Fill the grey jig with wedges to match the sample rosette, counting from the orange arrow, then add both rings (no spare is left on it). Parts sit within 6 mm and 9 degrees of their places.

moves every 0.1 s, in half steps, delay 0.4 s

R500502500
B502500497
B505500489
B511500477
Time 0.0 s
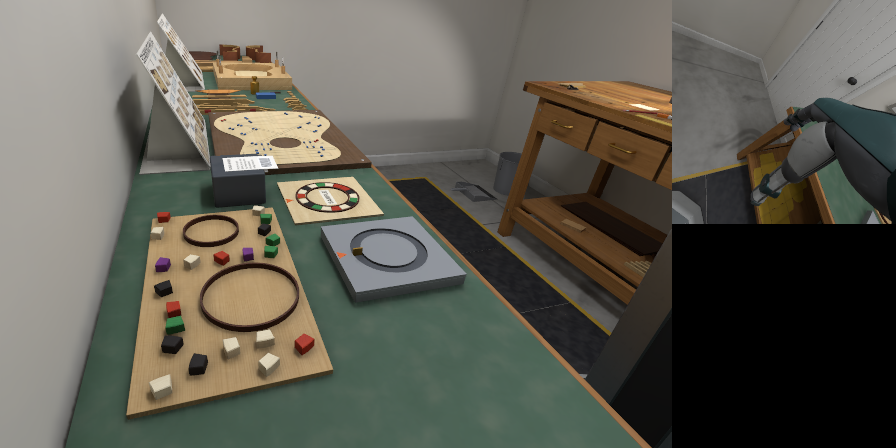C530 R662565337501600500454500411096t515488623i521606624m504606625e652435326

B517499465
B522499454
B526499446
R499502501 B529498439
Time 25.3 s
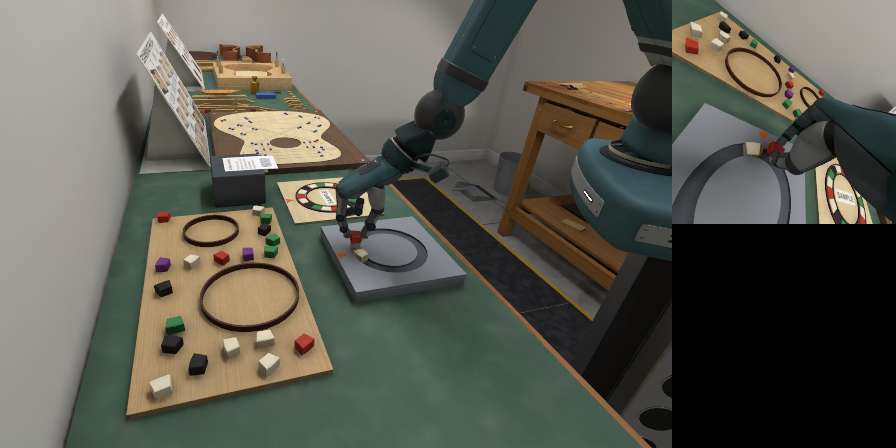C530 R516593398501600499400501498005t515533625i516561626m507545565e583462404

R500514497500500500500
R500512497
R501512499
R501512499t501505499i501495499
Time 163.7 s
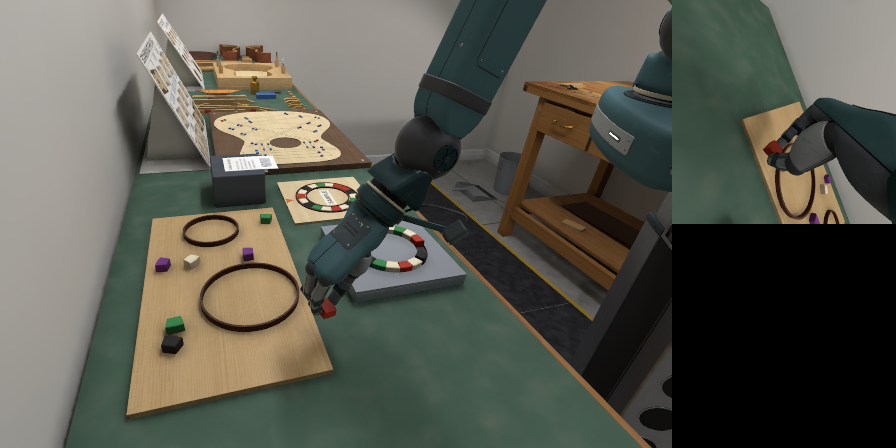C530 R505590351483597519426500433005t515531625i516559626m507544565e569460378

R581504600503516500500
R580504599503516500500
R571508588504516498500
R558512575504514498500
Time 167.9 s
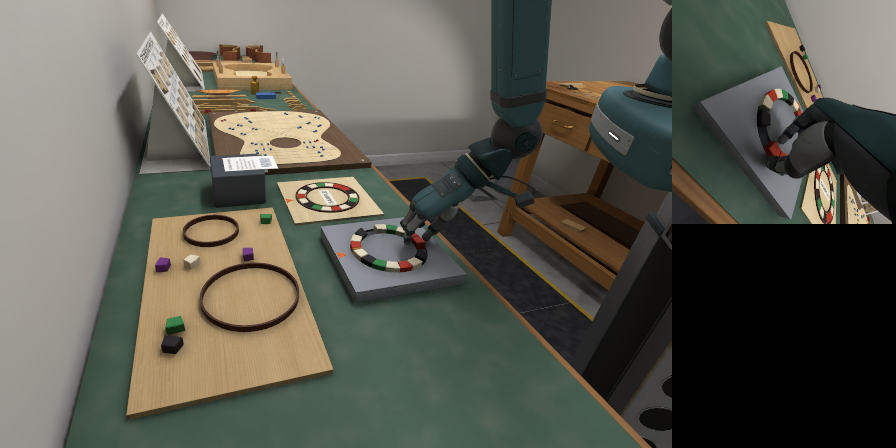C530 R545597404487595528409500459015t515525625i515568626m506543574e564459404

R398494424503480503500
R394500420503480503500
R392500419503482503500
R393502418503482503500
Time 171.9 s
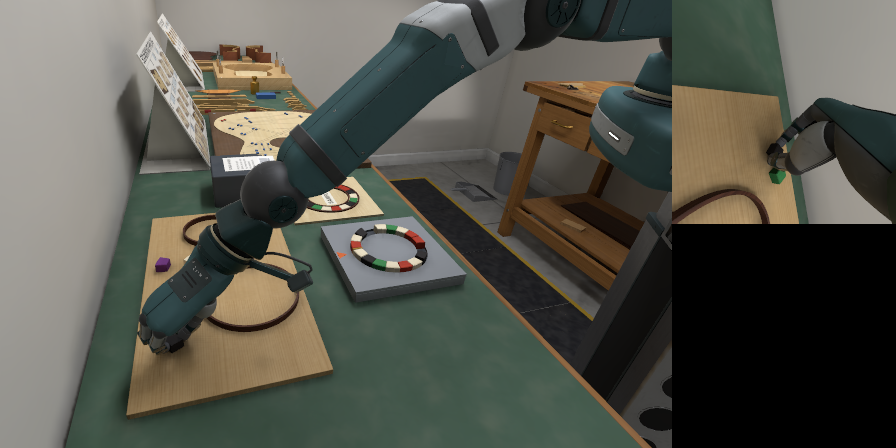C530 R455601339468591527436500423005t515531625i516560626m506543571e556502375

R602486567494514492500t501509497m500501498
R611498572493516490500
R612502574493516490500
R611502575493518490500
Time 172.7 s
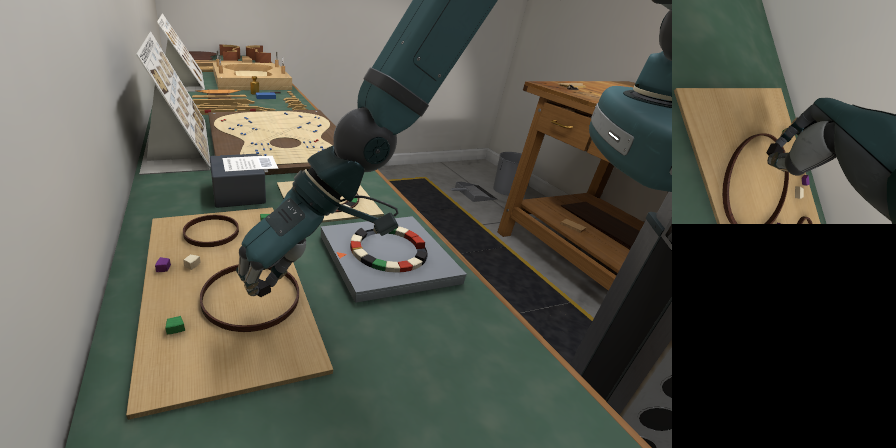C530 R485590357476594524426499432006t515532625i516560626m507544565e563467382

R612504577494522492500
R611504575494524492500
R608504575493526493500
R598506569493524493500
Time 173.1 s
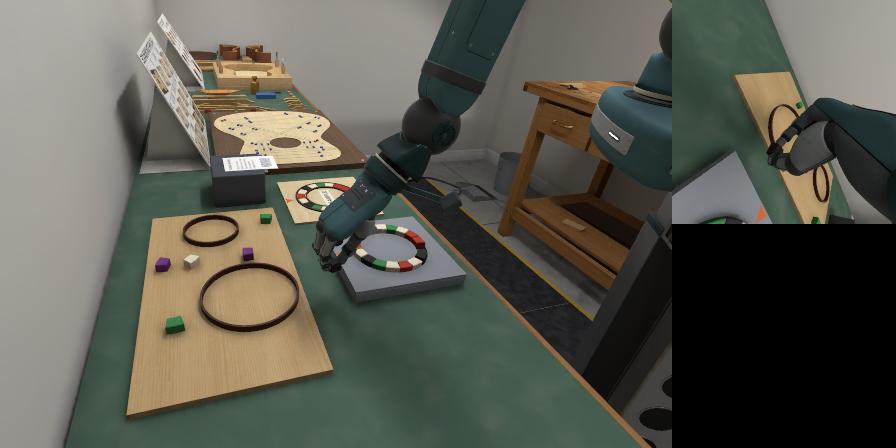C530 R509590372485596522418500443006t515532625i516560626m507544565e568456388

R581510558496520493500
R555518541498514496500
R530522523499508499500
R513516512499504499500
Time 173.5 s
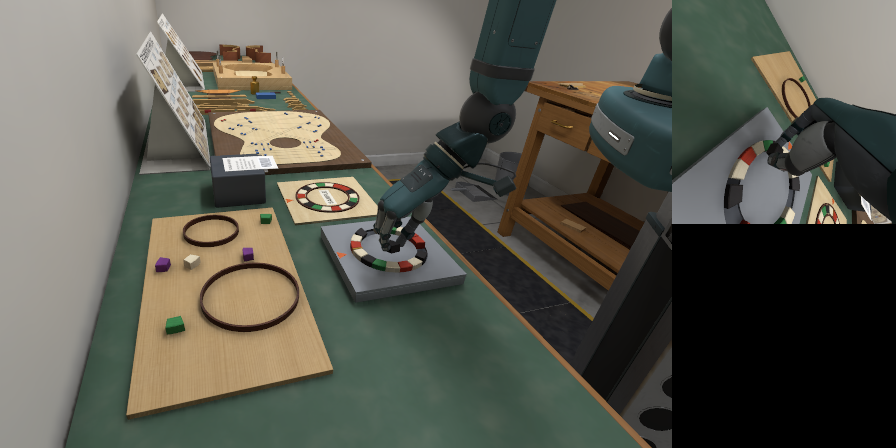C530 R533590387493598518409502458006t515532625i516560626m507544565e571450395

R503508506500502497500
Rt502509498m500500499
hold
R500502500
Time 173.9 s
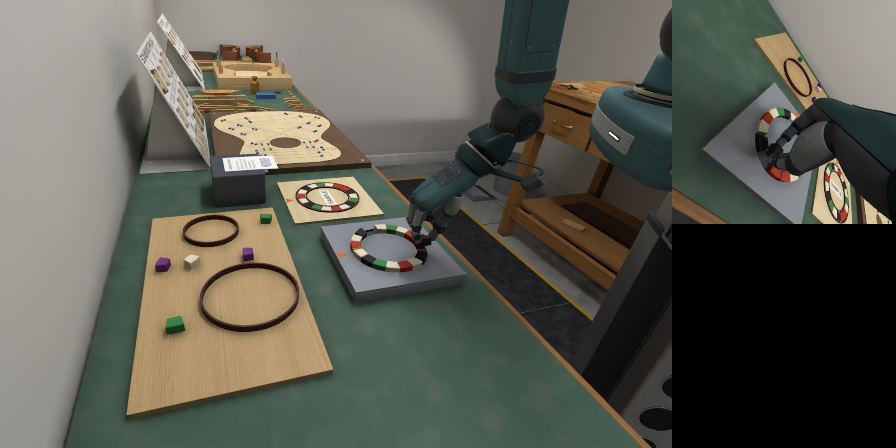C530 R546592396498599516405503468006t515532625i516560626m507544565e569452399

R499504501499502501500
R497508500496506502500
R497514500
R499516501
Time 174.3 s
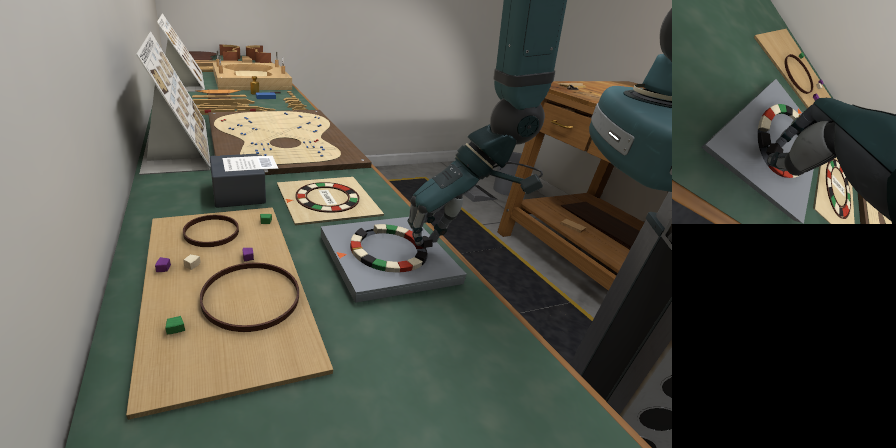C530 R547593396499599516405504469006t516531625i516560626m507545565e569452400

R500514508501500501500
R502508516504500501500
R502504521504500501500
R502502521504500501500
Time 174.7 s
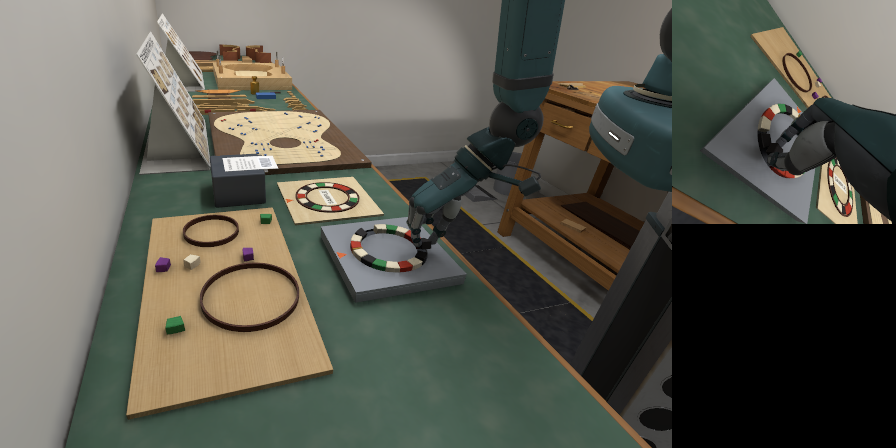C530 R546595396499599514404503472006t516531625i516560626m507544564e567455400

R498504520504500501500
R495504520506500503500
R495502520
R495500517503500503500
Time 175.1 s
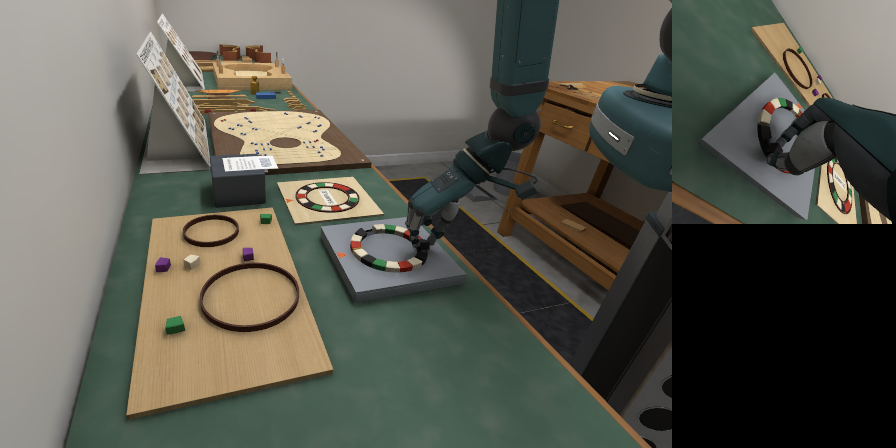C530 R546596400498599517404503472006t516531625i516559626m507544564e566456402

R495502511503500503500
hold
R501510501
R501514501t500507498i500494498
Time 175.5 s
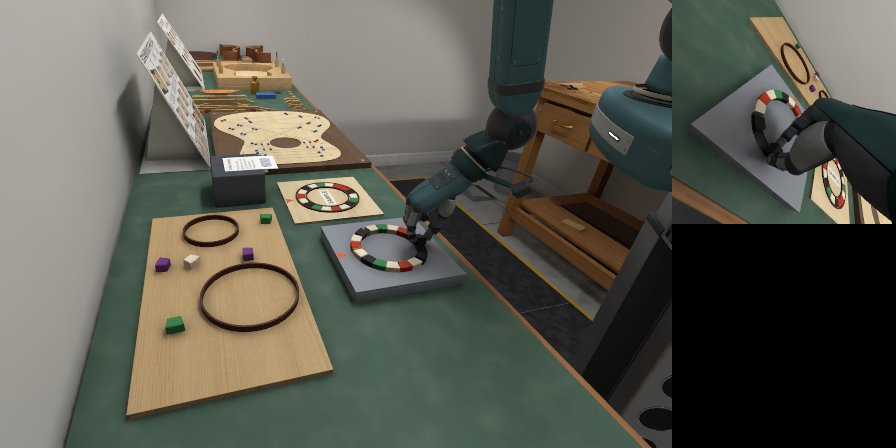C530 R546596403497598520404502472006t516531625i516559626m507544564e566456405

R500512500t500502500i500498500
R500506500t500499500i500501500
Rt500496500i500503500
Rt500495500i500505500
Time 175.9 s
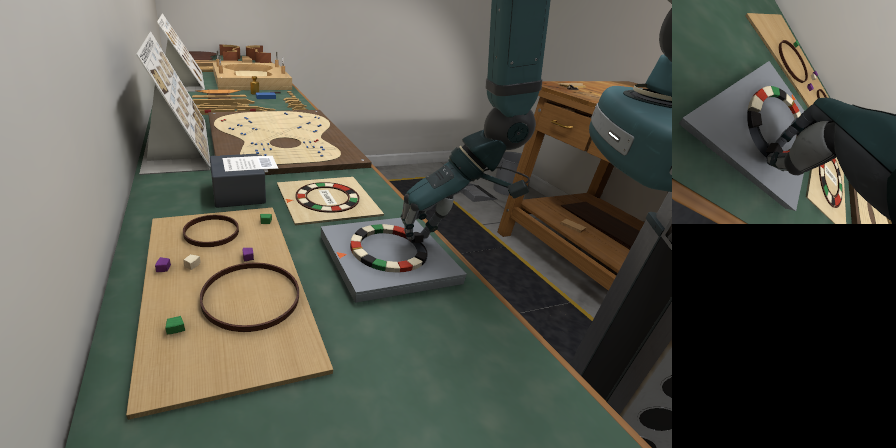C530 R545597405496598521404502472006t516531625i516560626m507544564e564458406

Rt500495499i500507499m500501503
Rt499498499i499506499m500500504
Rt499500499
Rt499501500i499500500m500500503
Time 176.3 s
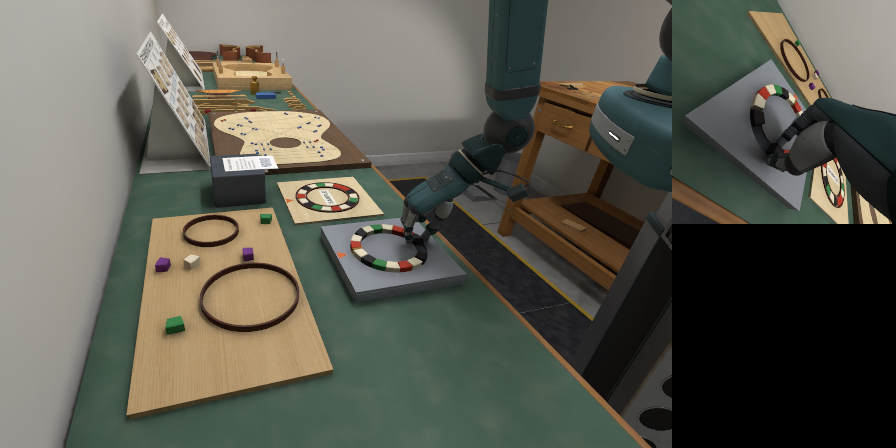C530 R545598405495598521404502472008t516530625i516561626m507544564e564458406

Rm500498505
Ri500498500
Rt500501500m500499504
Ri500499500
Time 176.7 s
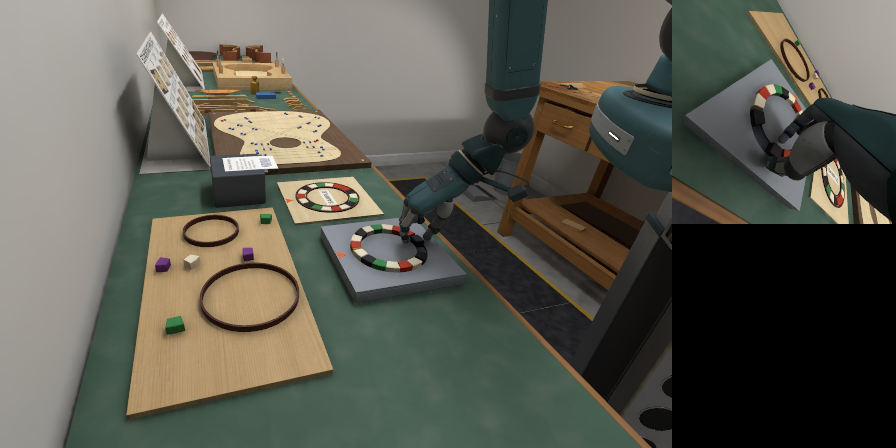C530 R545598405495598521404502472015t515526624i515568625m507545568e564458406

R500498500t500497500i500503500
R497482500
R490468499
R459464491499500499500
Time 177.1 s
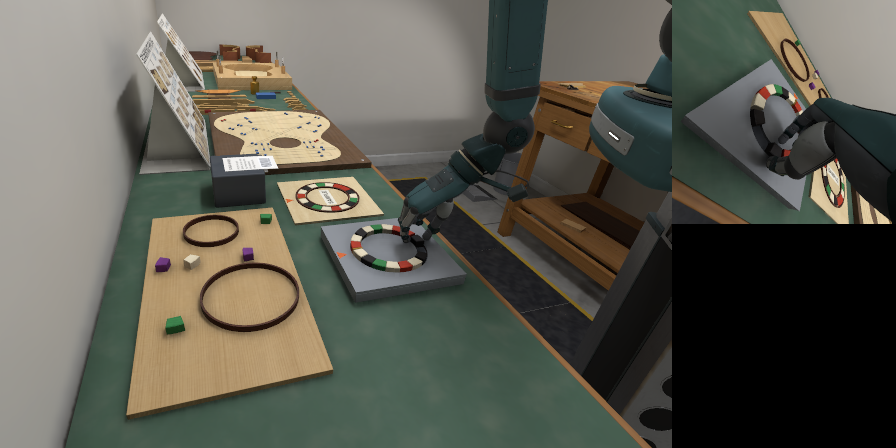C530 R545598405495598521404502472013t515527624i515567625m507543573e564458406

R422470483496502499500
R389484477494502500500
R372494475494504500500
R366498472493504499500
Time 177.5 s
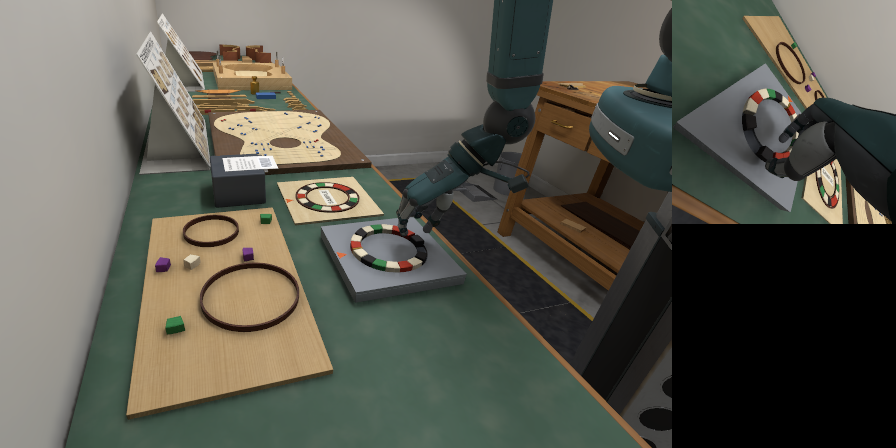C530 R541592404496598520404502472018t515524624i515570625m507543574e569452405

R366500472493504499500
R366500472494504500500
R365500471493504502500
R365502471493506502500
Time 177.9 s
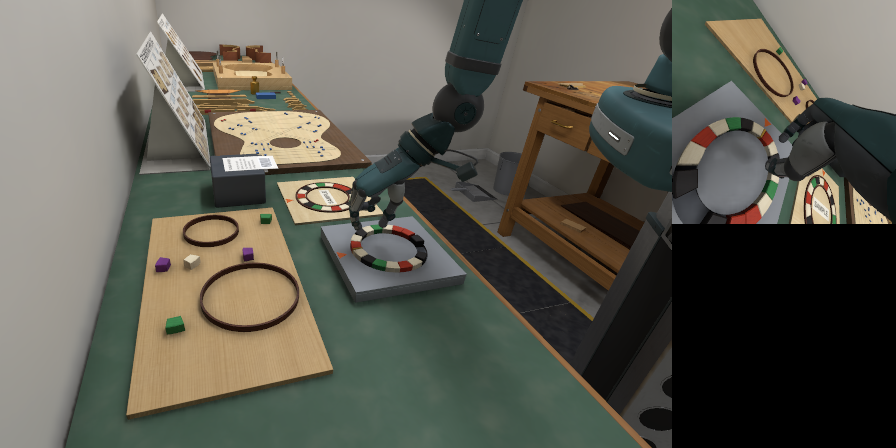C530 R515590399497599516403501474018t515524624i515570625m507543574e568453403

R366502472493506502500
R366502472493506502500
R368504473493506502500
R382510476496504502500
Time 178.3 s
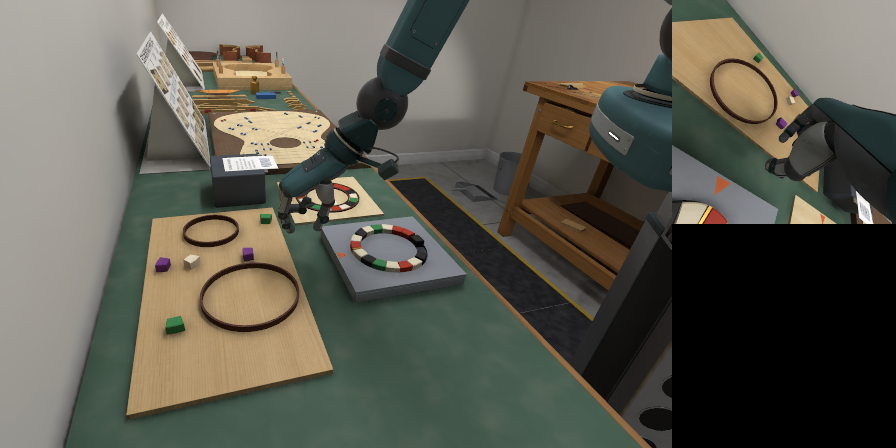C530 R489589393498599512403501477018t515524624i515570625m507543574e563460401

R402518478496504502500
R436528486
R467532494497502503500
R489524497
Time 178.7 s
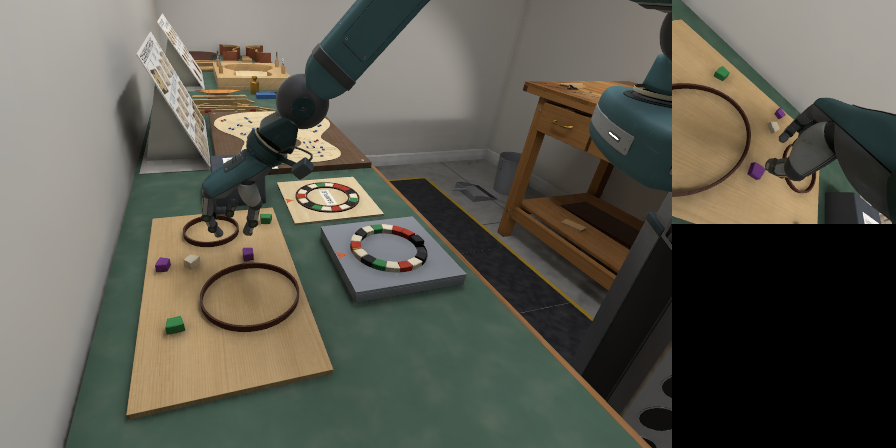C530 R461590387500600507402501481018t515524624i515570625m507543574e555476399

hold
hold
hold
R494514500
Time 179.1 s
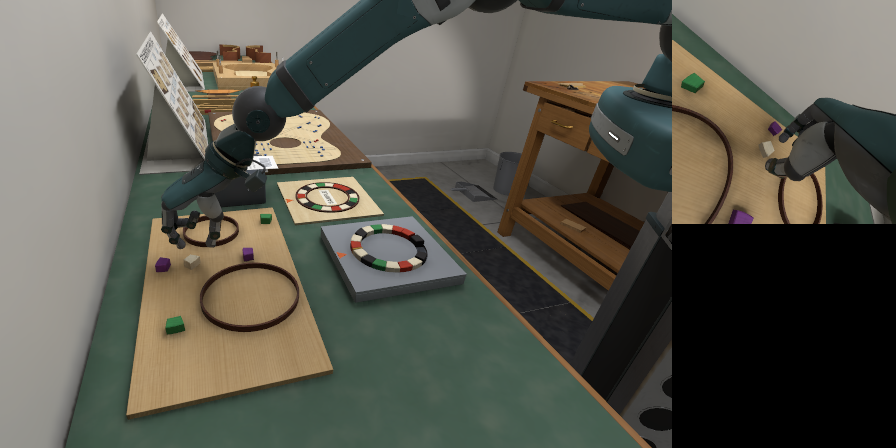C530 R449595385500600505401501483018t515524624i515570625m507543574e551494398

R489524497
R491526497
R497522497
R500516500
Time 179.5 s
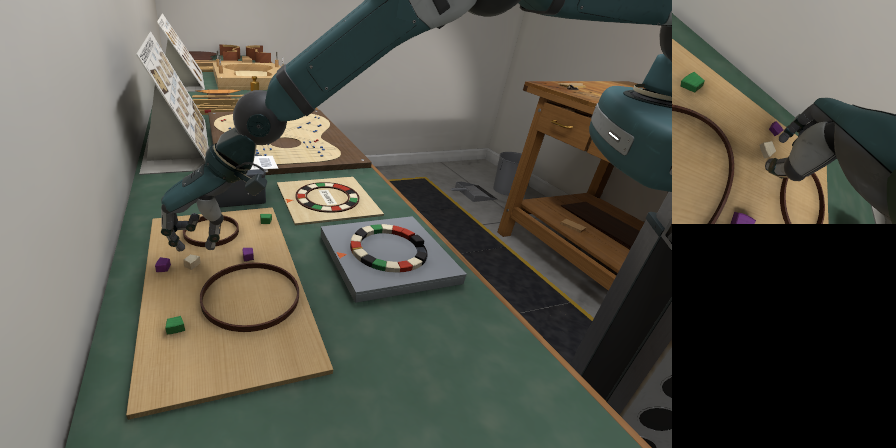C530 R449595385499600505401500483018t515524624i515570625m507543574e551495398

R500510500t500506500i500496500
R499506501
Ri500496500
Rt500504500i500496500
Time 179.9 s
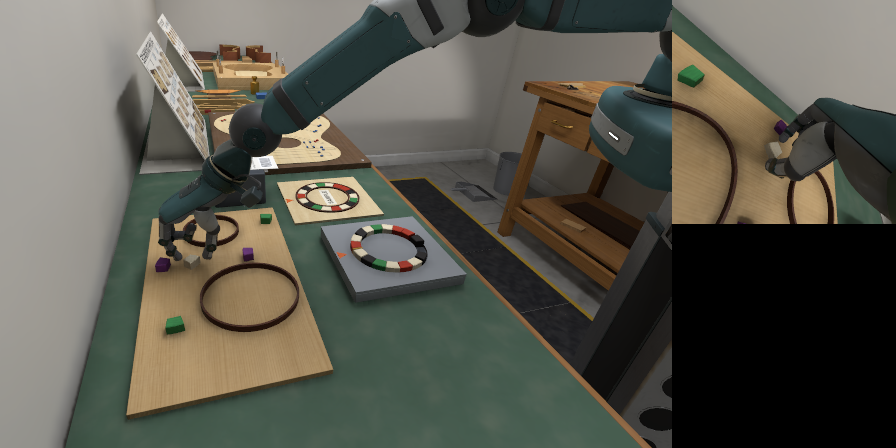C530 R447600384499600505401500483018t515524624i515570625m507543574e550502398

Rt500504500i500496500
Rt500504500i500495500
Rt500504500i500495500
Rt500501500i500499500
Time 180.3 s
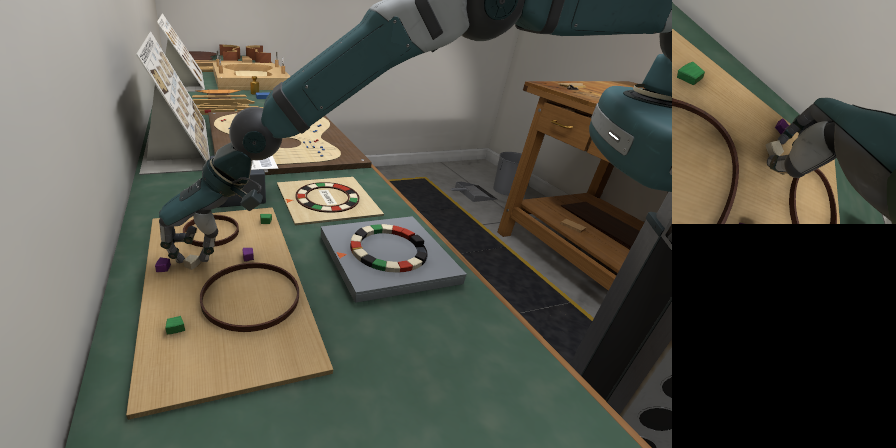C530 R447601384499600505401500483010t515529624i515566625m507543574e550502398

Rt501505498i501495498m500500499
Rt501506498i501494498m500500497
Rt501508498i501493498
Rm500500497
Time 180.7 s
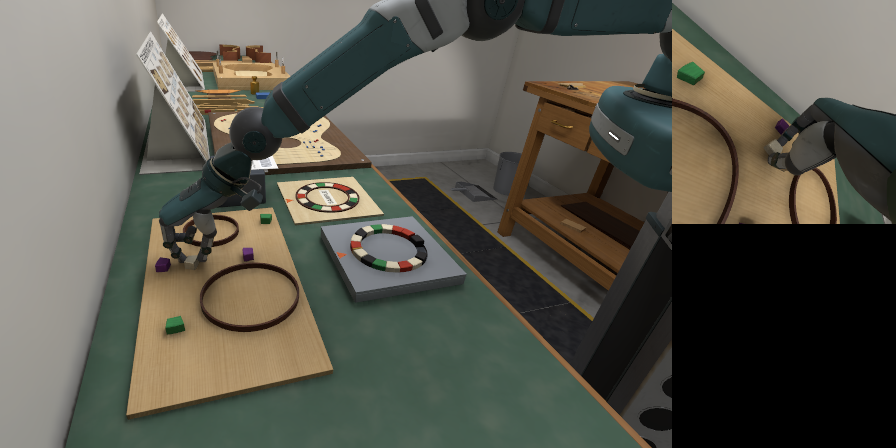C530 R447601384499600505401500483006t515532625i515562626m507543574e550502398

R500498500m500500497
R500484500t500507498m500500497
R506468500
R527456504501498501500m500500497
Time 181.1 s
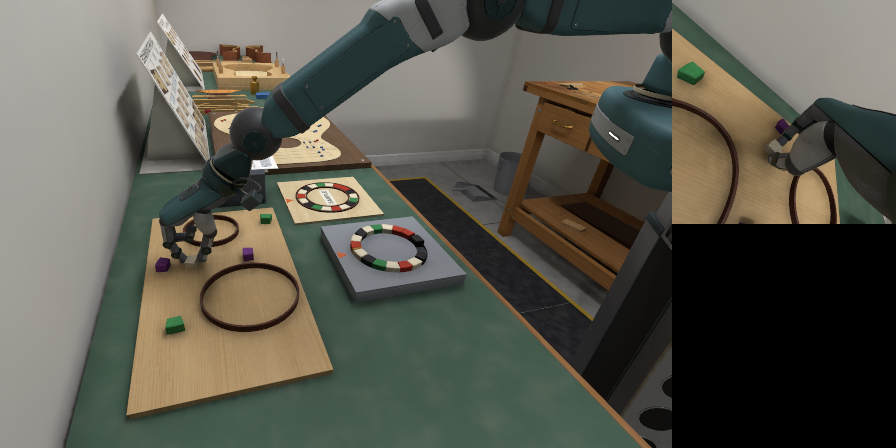C530 R447601384499600505401500483005t515533624i516562625m507543571e550502398

R555454509503496500500
R589466514503496500500
R614484517503496500500m500501498
R623496518504494498500
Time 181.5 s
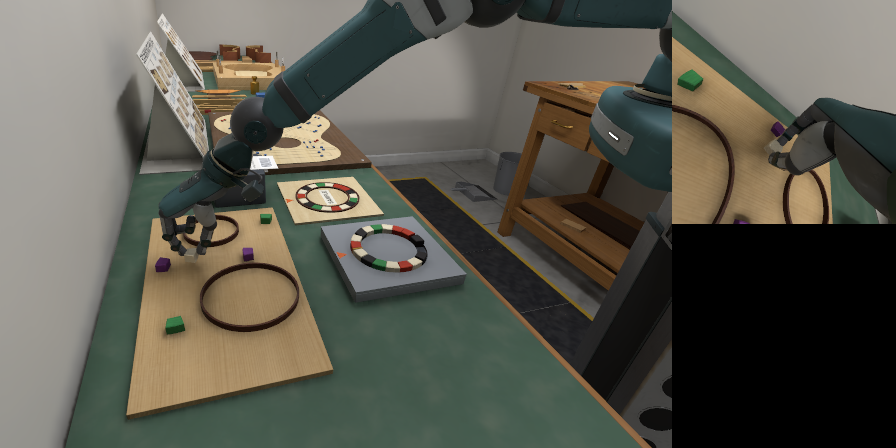C530 R448596384499600505401500483004t515533624i515562625m507543568e550498398

R626502518506494497500
R628504520504494498500
R628504520504496498500
R626504518504496498500
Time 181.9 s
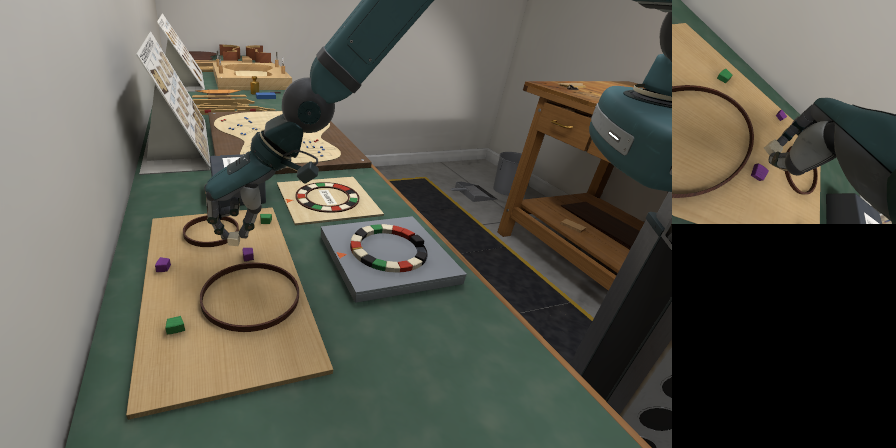C530 R468589387497600508402499480005t515533624i515562625m507544565e556475398

R625504520506494497500
R625504520506494497500
R625504520504496498500
R625504520504496498500
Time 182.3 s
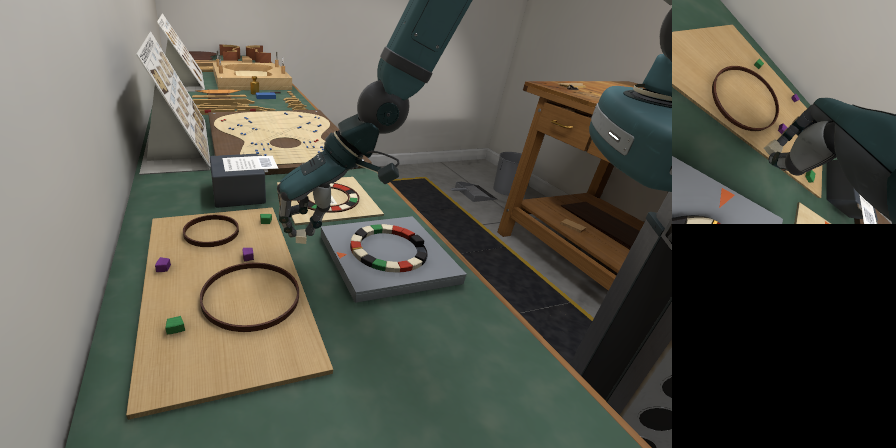C530 R496589391496599511403499476005t515533624i515562625m507544565e563460400

R622506520504496498500
R608510517504496498500
R587512514t502506498
R557518510503498500500
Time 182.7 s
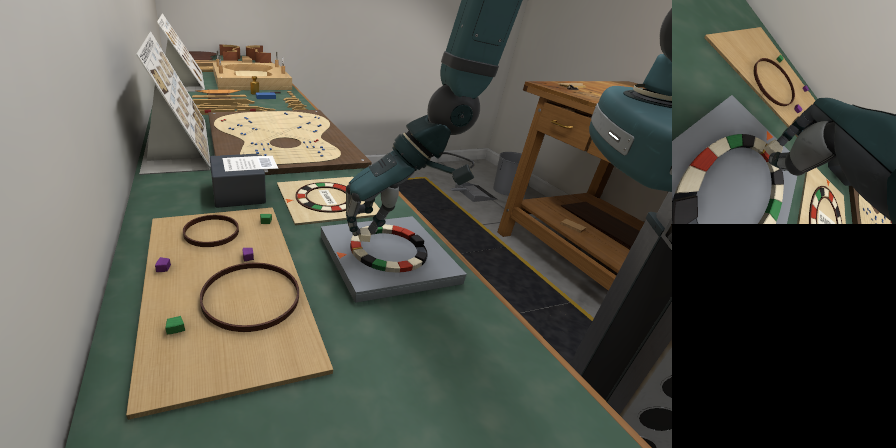C530 R523589395496599514404500472005t515533624i515562625m507544565e569452401

R533522506
R514516503
hold
hold
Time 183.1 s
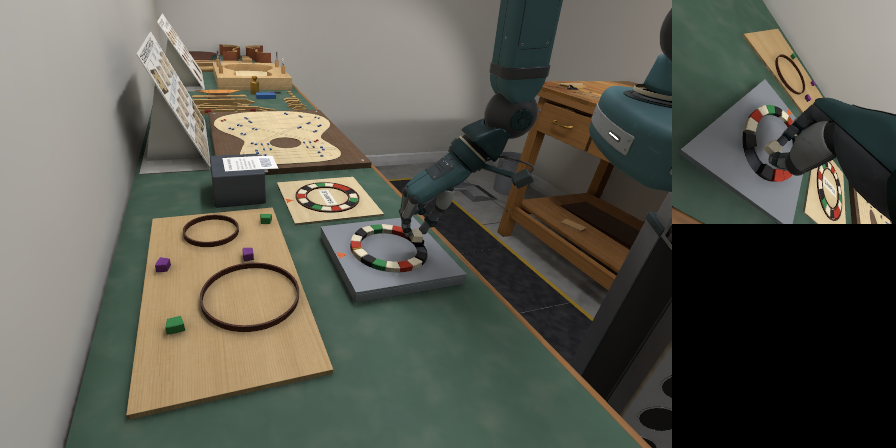C530 R544591399496598517405501470005t515533624i515562625m507544565e570450402

R500506503
R500510503500502503500
R500516503
R500518503
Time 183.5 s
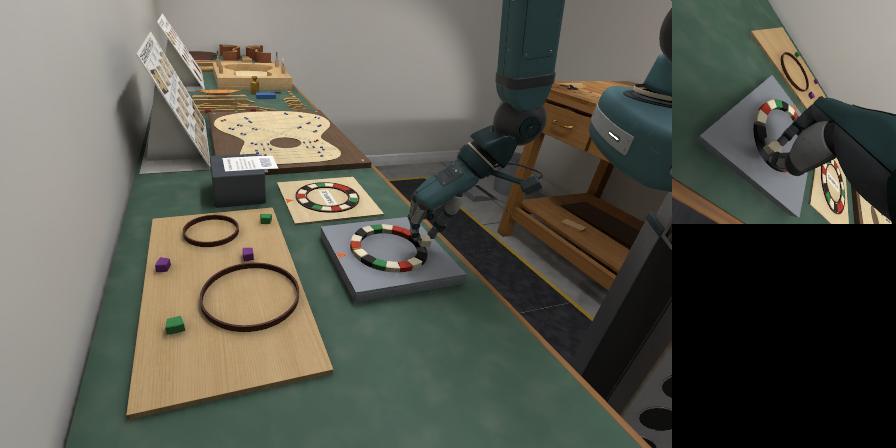C530 R547593399495598518405501470005t516533624i515562625m507544565e568453402

R500514508501500501500
R497508514504500501500
R497504511
R500504506
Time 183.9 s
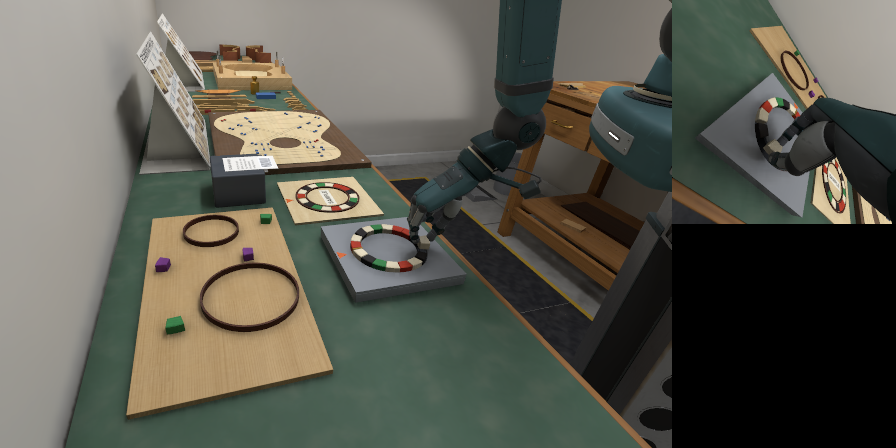C530 R547595400494598517404500470005t516533624i515562625m507544565e566456402

R501508501
R500512500t500505499i500495499
R500510500t500502500i500498500
Rt500499500i500501500
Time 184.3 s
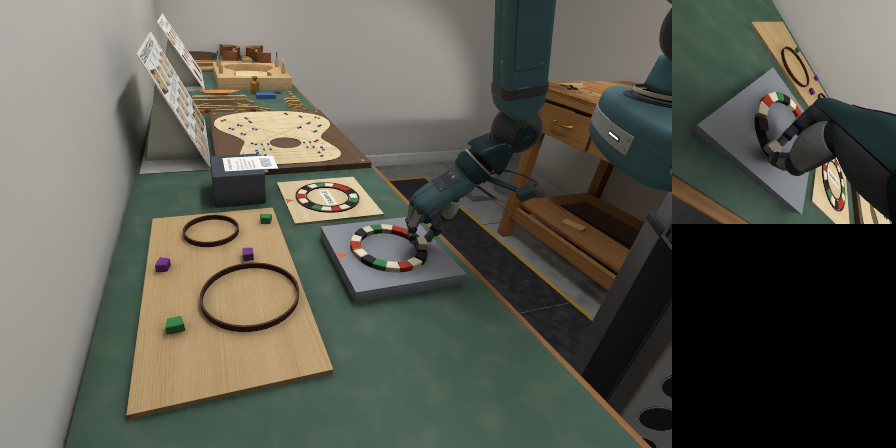C530 R546597402494598519405500470005t516533624i515562625m507544565e565458403

Rt500497500i500503500
Rt500497500i500503500
hold
Rt500498500m500500502
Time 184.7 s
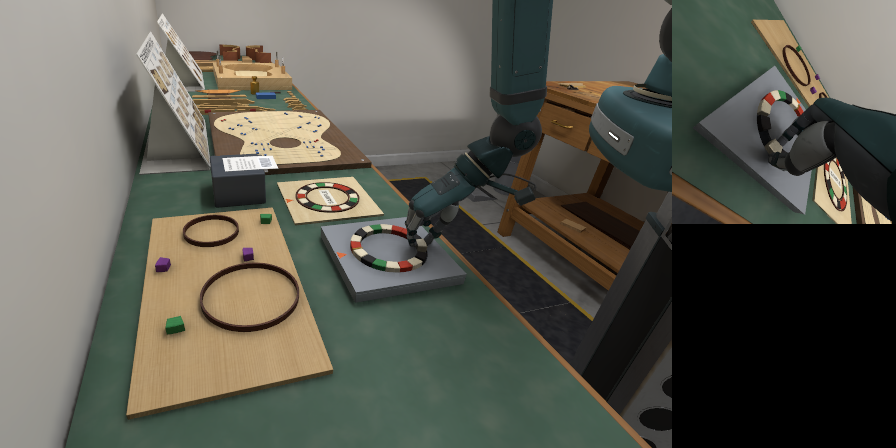C530 R546598402494598519404500470006t515533624i515562626m507544565e563459403

Rt500498500m500501504
Rt500498500m499500505
hold
hold
Rm500500502
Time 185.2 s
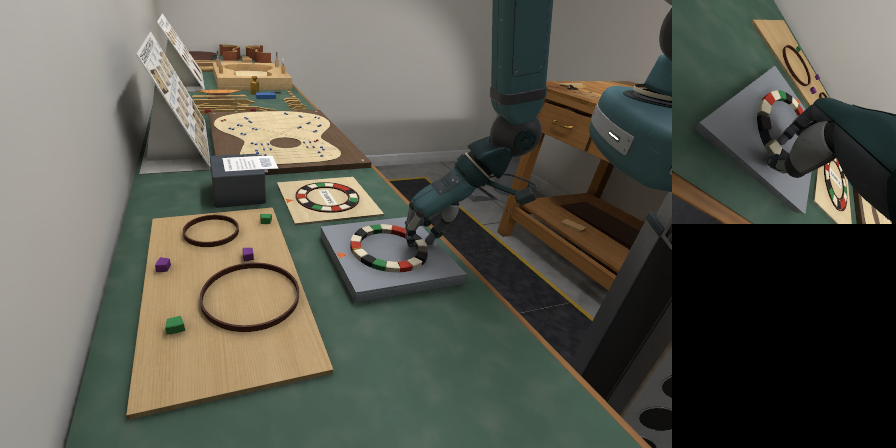C530 R547598402494598519404500470010t515530624i515566626m507544565e563459403

Rm500500502
Rm500500502
Rm500500502
R500500500t500496500i500504499m500500502
R497484500500502500500m500500502
R492468503496506502500i500503500
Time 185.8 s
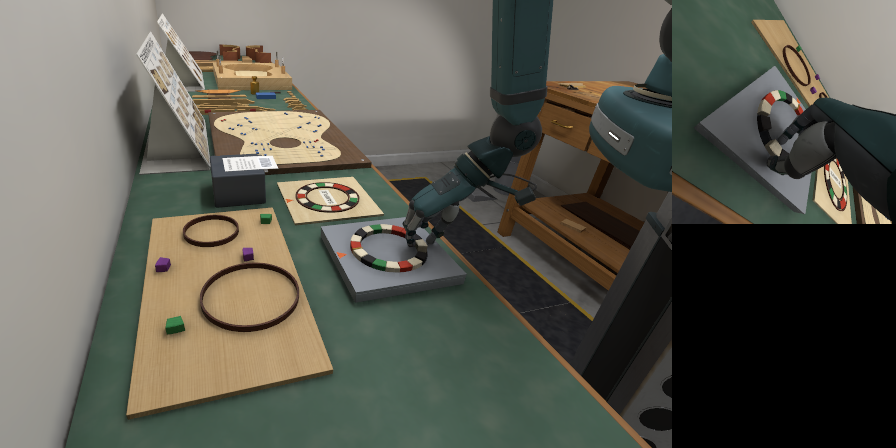C530 R547598402494598519404500470012t515528624i515566626m506544571e563459403

R463464512487522505500
R431470523476538508500m500500501
R400482532468550511500
R388494536461556512500
R382500539458556515500
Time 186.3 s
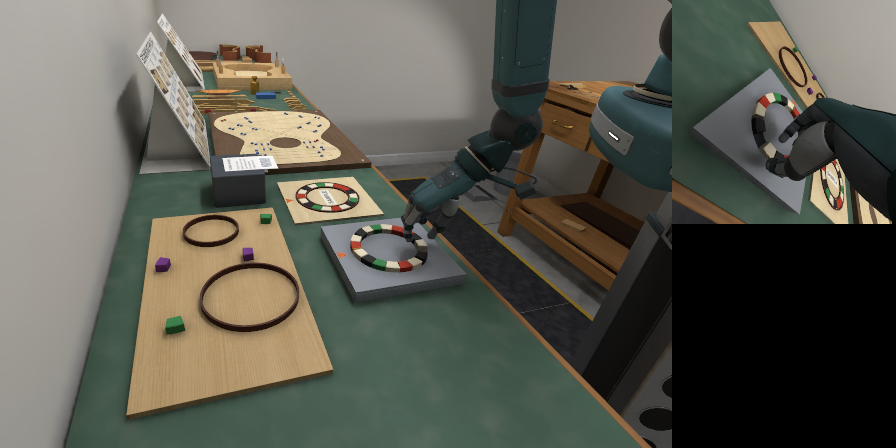C530 R546594402494598518404499472017t515524624i515569625m506544573e566455404

R384502541458554518500
R384504541458552518500
R384504541455552518500
R385506539454548519500
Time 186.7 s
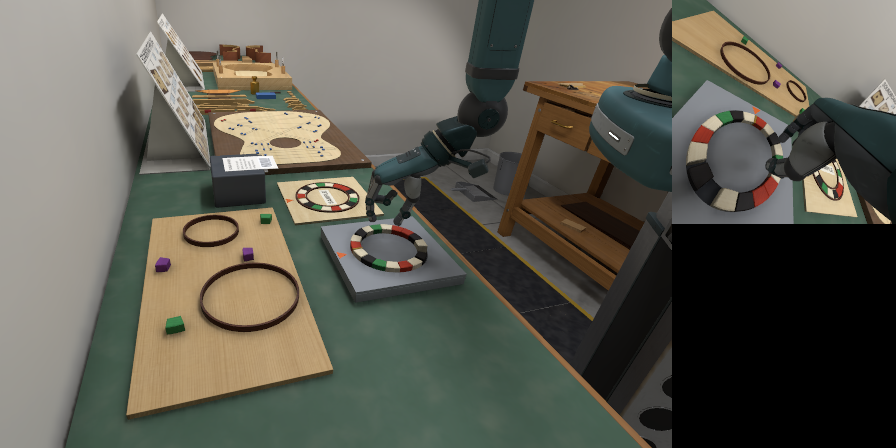C530 R526590407490599498401490508018t515524624i515570626m506544574e568453409

R389508541457546519500
R402514536459538519500
R419522530465532516500
R445530522478520512500
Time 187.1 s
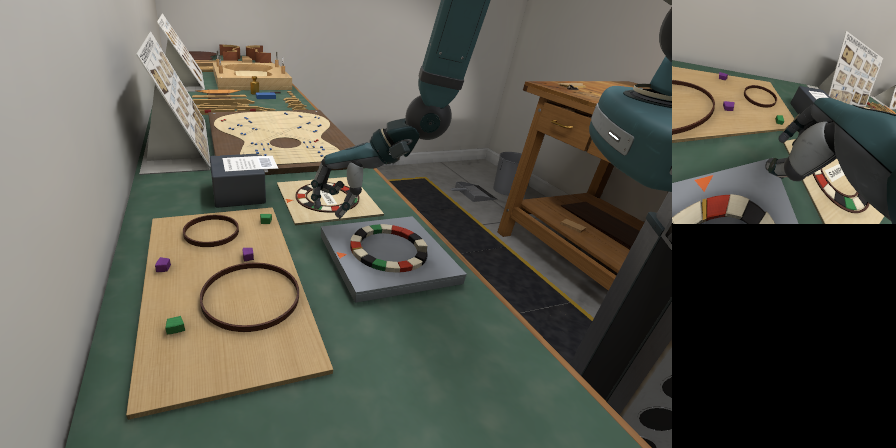C530 R500590414472592473414488549018t515524624i515570626m506544574e563461414

R473532513489510506500
R492522506496504504500
hold
R500502503
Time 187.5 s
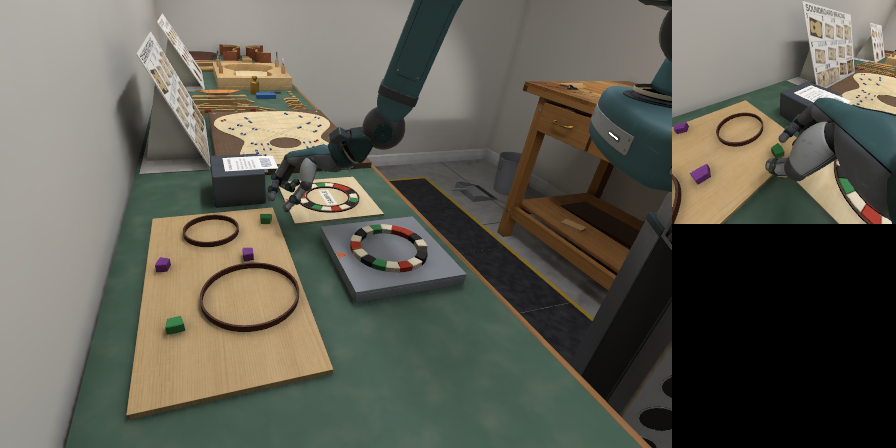C530 R478591420452577458433498574018t515524624i515570626m506544574e557473418

hold
hold
hold
R496514504500500497500
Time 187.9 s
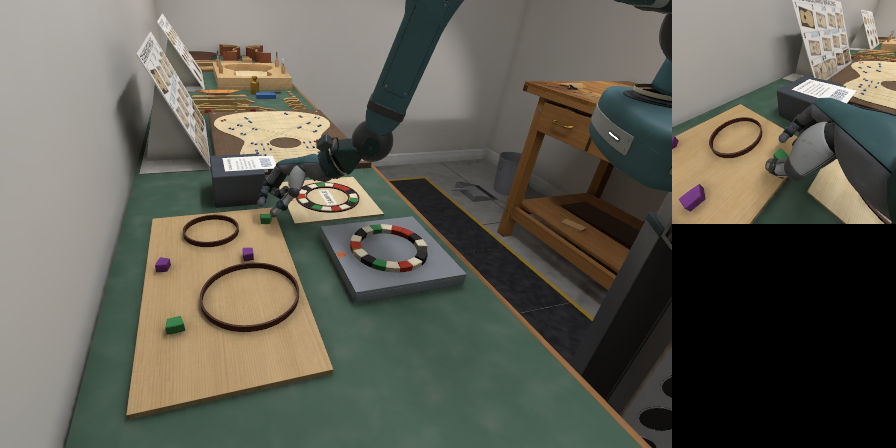C530 R474595422447573457437500577018t515524624i515570626m506544574e555479418

R492524506501500496500
R494526506
R499520501
R503516500
R500510500t500504500i499495500
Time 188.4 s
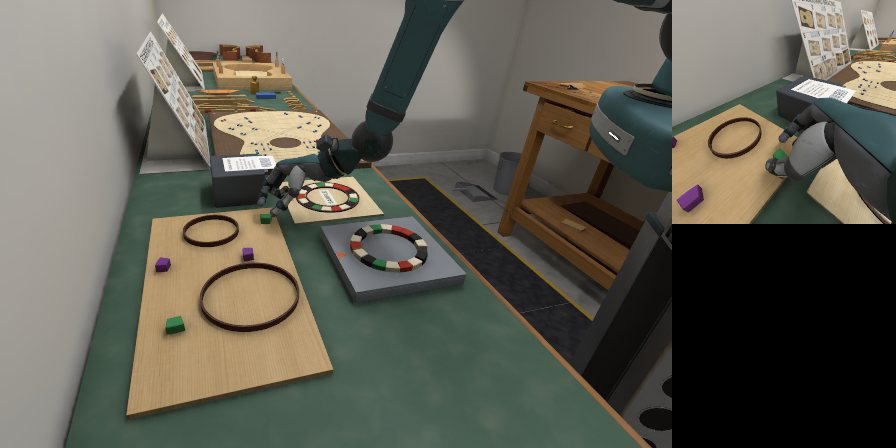C530 R474596422447574457437500577018t515524624i515570626m506544574e555479419

hold
Rt500504500i500494500
Rt500504500i501494500
Ri501494500
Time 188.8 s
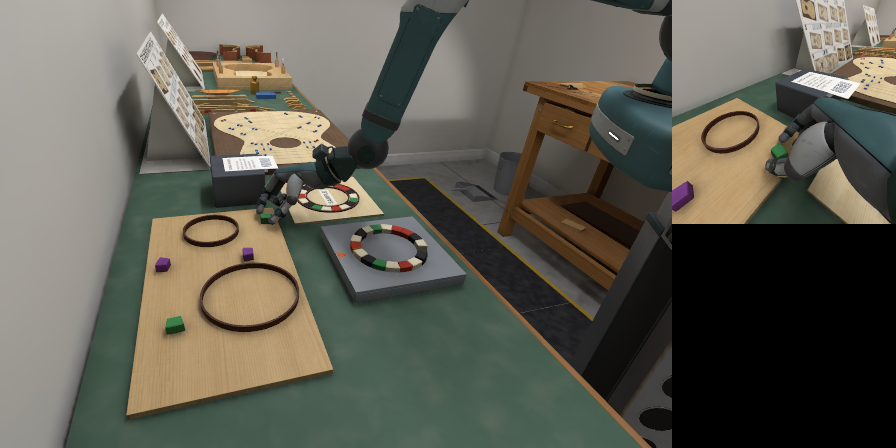C530 R473601423448574457437500577018t515524624i515570626m506544574e554483419

Rt500504500i501494500
Rt500504500
Rt500503499i500496498m500500499
Rt501506498i501493497m500500497
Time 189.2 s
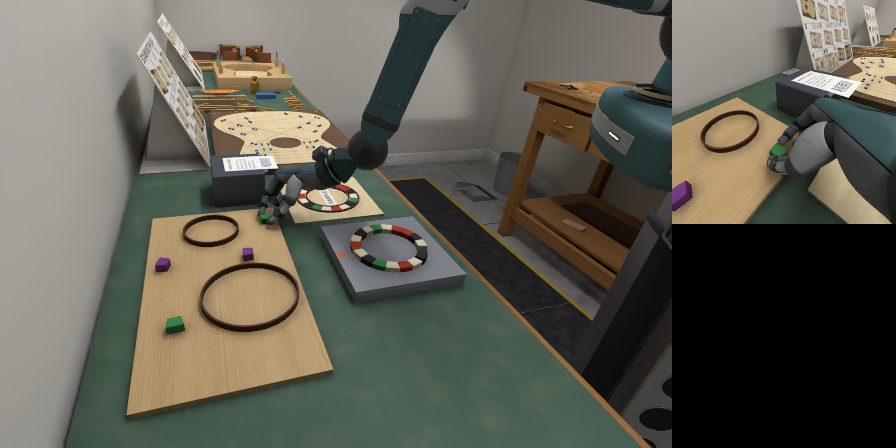C530 R473601423448574457437500577010t515529624i515564626m506544574e554483419

hold
R500502500504496496500t501507498i501493498m500500497
R494502497524478478500m500500497
R490500496543456461500m500500497
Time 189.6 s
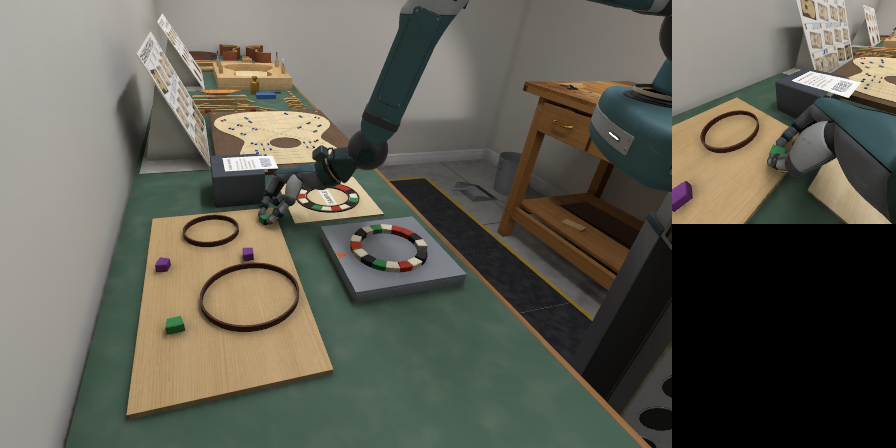C530 R473601423448574457437500577007t515530625i516560626m506544574e554483419

R490500496549446458500
R493500496546444466500m500500497
R494500494542444476500
R496498493538448484500
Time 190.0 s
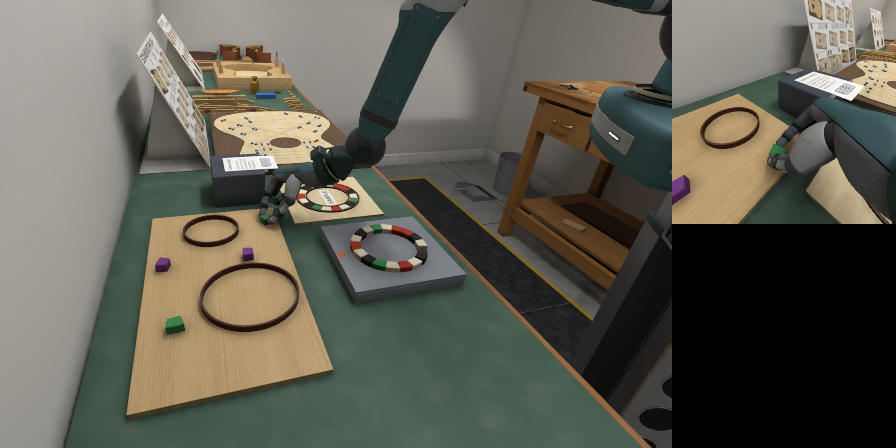C530 R473601423456581460431499573006t516530624i516559625m506544571e554482419

R498484496524466490500t499507499m500500497
R503466497511482494500
R517454488515476487500
R535456481523456475500
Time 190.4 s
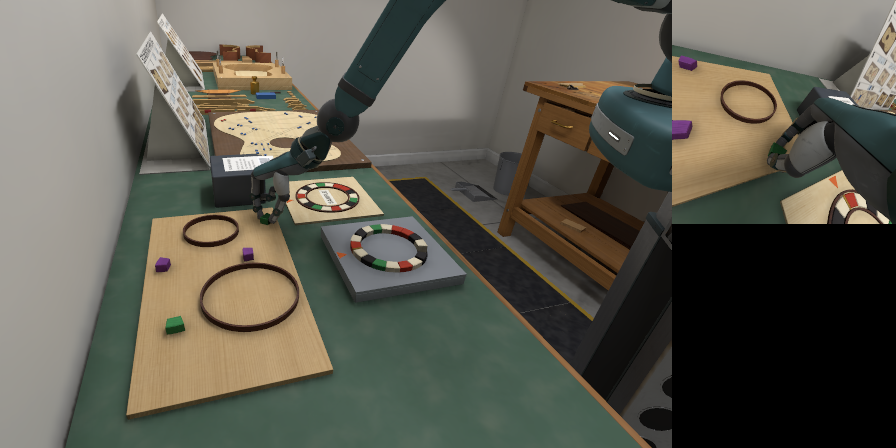C530 R472601422491598481408499539006t516531624i516559625m506544567e555479417

R549468472530438468500
R562484467533426462500
R569494466530418460500
R570500464527414460500
